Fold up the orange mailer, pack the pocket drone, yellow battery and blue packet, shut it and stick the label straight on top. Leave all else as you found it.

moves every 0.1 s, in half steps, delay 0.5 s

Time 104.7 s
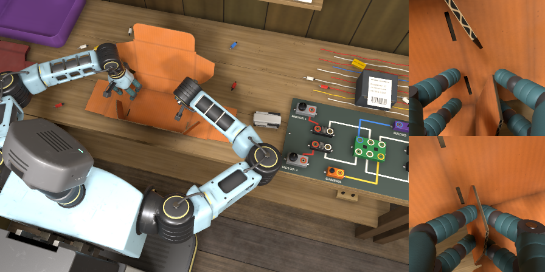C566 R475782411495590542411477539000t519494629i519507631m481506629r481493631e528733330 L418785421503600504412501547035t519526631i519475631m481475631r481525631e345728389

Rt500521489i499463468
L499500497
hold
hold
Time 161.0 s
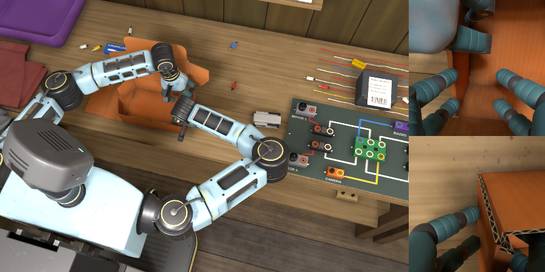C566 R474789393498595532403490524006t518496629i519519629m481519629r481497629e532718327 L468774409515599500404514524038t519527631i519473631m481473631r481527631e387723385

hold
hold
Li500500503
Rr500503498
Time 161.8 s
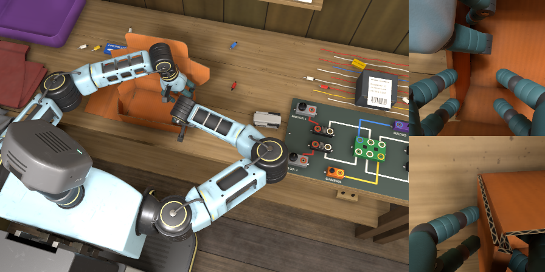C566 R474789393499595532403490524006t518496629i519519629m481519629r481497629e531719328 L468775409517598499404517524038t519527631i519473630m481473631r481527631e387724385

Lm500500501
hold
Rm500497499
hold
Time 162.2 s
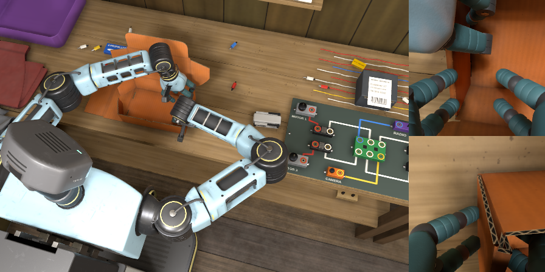C566 R474789393499595532403490524006t518496629i519519629m481519629r481497628e531719328 L468775409518598498404518524038t519527631i519473630m481473631r481527631e387724385

Li500501504
Lm500501500
Rt501501499i500501500m500499500r500501500
Rt501500500i500503501m500501501r500499501
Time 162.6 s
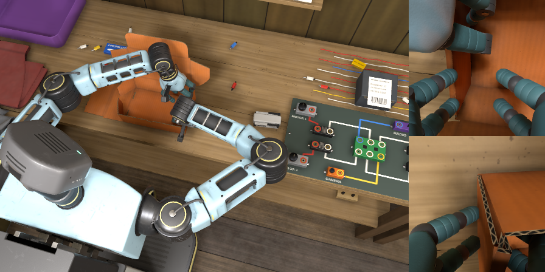C566 R474789393499595532403490524006t518496629i519519629m481519629r481497628e531719328 L468775409518598498405519524038t519527631i519473631m481473631r481527631e386725385

Rt500499501i500504501m500503501r500498501
Rt500499501i500504501r500498501 Li500502503
Ri500502500m500501500r500500501 Lm500502500
Ri500501500 Li500504502
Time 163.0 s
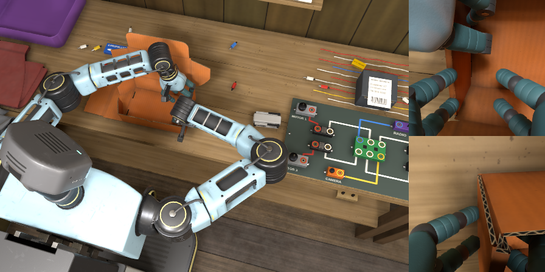C566 R474789393499595532403490524006t518496629i519519629m481519629r481497628e531719328 L468775409519598497405519524039t519527631i519472631m481472631r481527631e386725385

Rm500501500 Li500505502
hold
Rt500500501r500500499 Li500506502m500504499
Ri500501501 Li500507501
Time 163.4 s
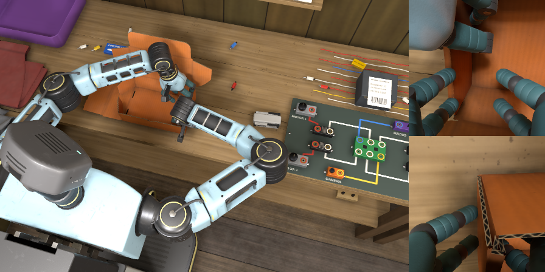C566 R474789393499595532403490524012t519494630i519523630m481522630r481494630e531719328 L468775409519598497405519524041t519527631i519470632m481471632r481527631e386725385

hold
Li500508501m500504499
Rr500500501 Lm500504499
Li500507501
R501502503t500501500i500499500
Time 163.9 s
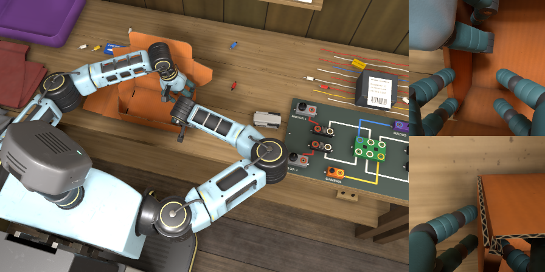C566 R474789393499595532403490524013t519494630i519523630m481522630r481494630e531719328 L468775409519598497405519524041t519527631i519470632m481471632r481527631e386725385

Rr500501500 Li500506502
R501502503m500499501
R501502503t500501500 Lm500500501
Ri500499500m500499500r500501500
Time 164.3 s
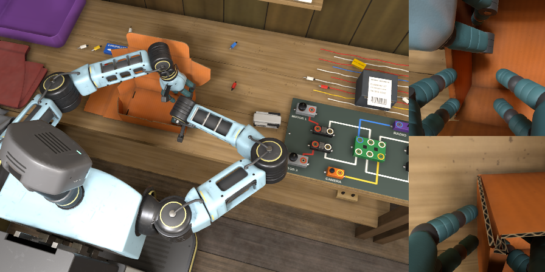C566 R474789393499595532403490524014t519494631i519524631m481522630r481494630e531719328 L468775409519598497405519524038t519527631i519472631m481474631r481527631e386725385

hold
Rt500502500m500499500r500501500 Lm500499501
Ri500499500m500499500r500501500
Rr500501500 L498536499i500505503m500498501
Rt500501499 L498538499
L498540499m500498501
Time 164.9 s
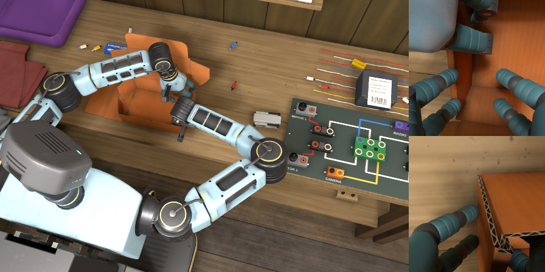C566 R474789393499595532403490524012t519495631i519523631m481522631r481495631e531719328 L468775409519598497405519524037t519527631i519474631m481475630r481527631e386725385

hold
L498542499i500504503m500498501
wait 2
Lm500499500
Li500505502m500499500
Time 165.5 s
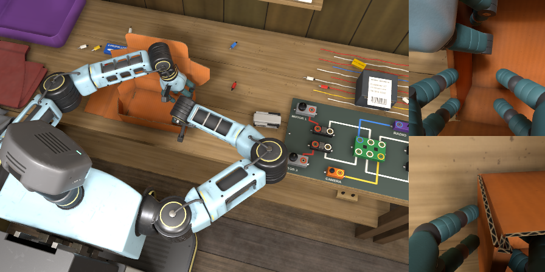C566 R474789393499595532403490524010t519495631i519522631m481521631r481496631e531719328 L468775409519598497405519523037t519527631i519473631m481474631r481527631e386725385

L500540500
L500532500
L498524499m500499500
L498516499
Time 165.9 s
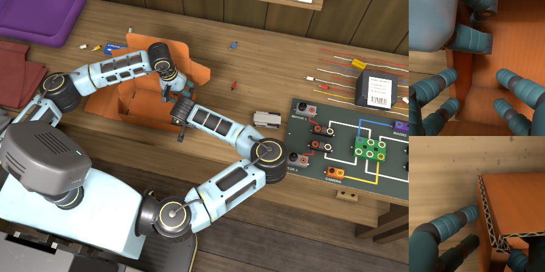C566 R474789393499595532403490524010t519495631i519522631m481521631r481495631e531719328 L468775409519598497405519523038t519527631i519473631m481473632r481527631e386725385

L498510499
L498510499m500501500
L498510499m500501500
hold
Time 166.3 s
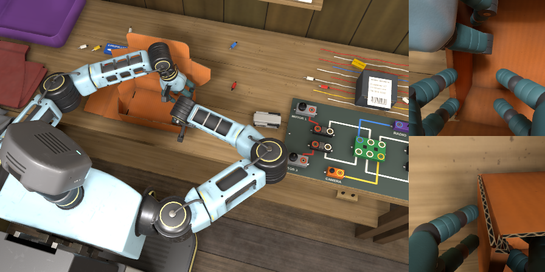C566 R474789393499595532403490524010t519495631i519522631m481521631r481495631e531719328 L468775409519598497405519523038t519527631i519473631m481473631r481527631e386725385

Li500503501
hold
Li500502500
hold
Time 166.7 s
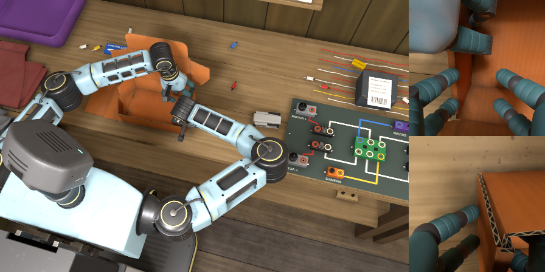C566 R474789393498595532403490524010t519495631i519522631m481521631r481496631e531719328 L468774409517599498404517524037t519527631i519474632m481472631r481527631e387724385

Li500501500
Rt500503499i500495499m500494499r500505498 L494500498i500501500
Rt500505499i500493498m500492498r500507497 L487478495504500506500i500501500
Rt500505498i500493498m500491497r500507497 L462464494506500513500
L425458495508500523500i500500499
L393470500507500526500i500499499
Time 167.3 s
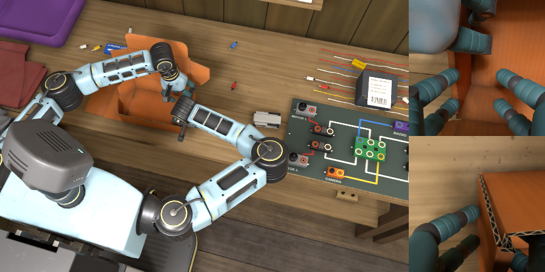C566 R474789393499595532403490524010t519495631i519522631m481521631r481496631e531719328 L468774409516599498404516524037t519527631i519474632m481473631r481527631e387724385

L372484509505500521500
L364494518i500499500
L360498523i500499500
L360500523
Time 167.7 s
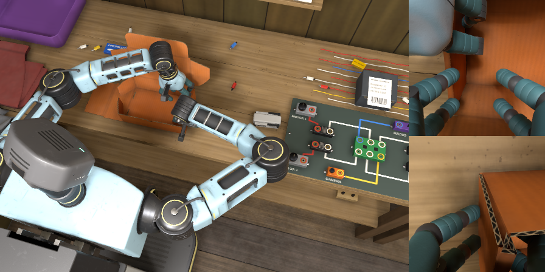C566 R474789394498595532403490524006t519497631i519519630m481520631r481498630e531719328 L465771409512599500404511524036t519527631i519475632m481473631r481527631e386722386

L360500523
L362504524
L363510527
L387512521
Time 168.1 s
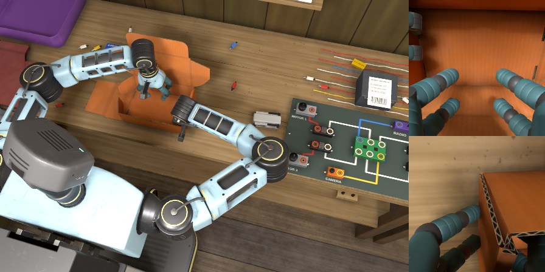C566 R474789394498595532403490524006t519497630i519519630m481519631r481498630e531719328 L445768411502600504403501524037t519527631i519474631m481473631r481527631e372720390

L428510513
L466506504
hold
hold
